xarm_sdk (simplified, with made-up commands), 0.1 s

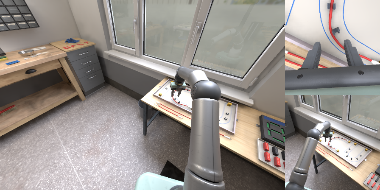R 706 48 72, 0 0 -100, 21 -98 0, 44. Base. Camera 14 170 657, 72 17 -67, 23 -97 0
arm.set_servo_cartesian([705.8, 48.1, 71.9, -179.9, 0.2, 12.1])
arm.set_gripper_position(337)
base.move(0.0, 0.0, 0.0)

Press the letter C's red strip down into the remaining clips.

arm.set_servo_cartesian([705.8, 47.0, 71.4, -179.8, 0.1, 12.0])
